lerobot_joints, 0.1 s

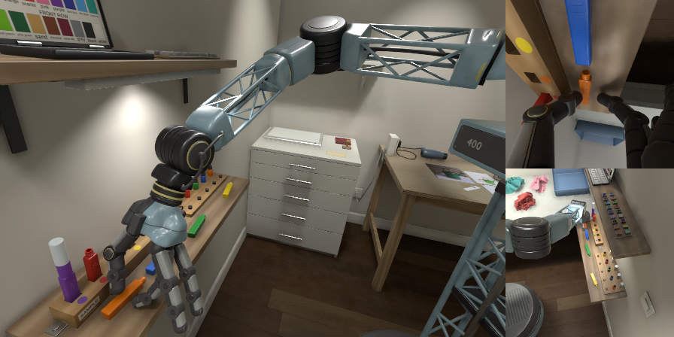R joints 41 85 64 94 95 -34 70, 842 103 30, 30 39 -87, -91 37 -15, 25, tips 0 -25 176, 30 124 157, 0 24 178, -30 124 157. Torso joints 690. Base. Camera 646 447 443, -3 -91 -41, -100 0 7
{"j1.pos": 40.9, "j2.pos": 84.9, "j3.pos": 63.6, "j4.pos": 93.6, "j5.pos": 95.1, "j6.pos": -33.7, "j7.pos": 69.8, "grip.pos": 17, "thumb_x.pos": 0.0, "thumb_y.pos": -25.1, "thumb_z.pos": 175.9, "index_x.pos": 30.3, "index_y.pos": 124.4, "index_z.pos": 156.7, "middle_x.pos": 0.0, "middle_y.pos": 23.6, "middle_z.pos": 178.3, "ring_x.pos": -30.3, "ring_y.pos": 124.2, "ring_z.pos": 157.2, "t1.pos": 689.5, "forward.pos": 0.0, "left.pos": 0.0, "turn_left.pos": 0.0}

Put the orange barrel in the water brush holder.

{"j1.pos": 41.0, "j2.pos": 84.6, "j3.pos": 63.1, "j4.pos": 94.8, "j5.pos": 94.2, "j6.pos": -33.2, "j7.pos": 71.3, "grip.pos": 17, "thumb_x.pos": 0.0, "thumb_y.pos": -25.2, "thumb_z.pos": 176.0, "index_x.pos": 30.3, "index_y.pos": 124.3, "index_z.pos": 156.8, "middle_x.pos": 0.0, "middle_y.pos": 23.1, "middle_z.pos": 178.2, "ring_x.pos": -30.3, "ring_y.pos": 124.6, "ring_z.pos": 157.2, "t1.pos": 689.4, "forward.pos": 0.0, "left.pos": 0.0, "turn_left.pos": 0.0}
